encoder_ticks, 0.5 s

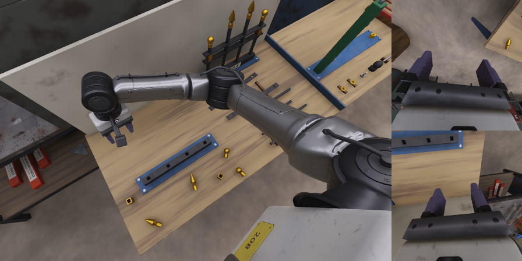R joints 58 16 -62 90 69 -99 68, 518 -15 331, -11 19 -98, 9 98 18, 55. L joints -23 59 18 126 62 -100 23, 304 461 296, 0 0 -100, 0 -100 0, 94. Torso joints 531. Base. Head -45 69. Camera 200 -40 874, 26 -26 -93, -71 -71 0
2710,2234,1347,3068,2834,924,2821,55,1783,2722,2250,3484,2757,914,2308,94,531,0,0,2048,1538,2828

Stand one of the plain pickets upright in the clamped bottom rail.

2620,2417,1525,3171,3033,973,2664,40,1783,2722,2250,3484,2757,914,2308,94,531,0,0,2048,1539,2828
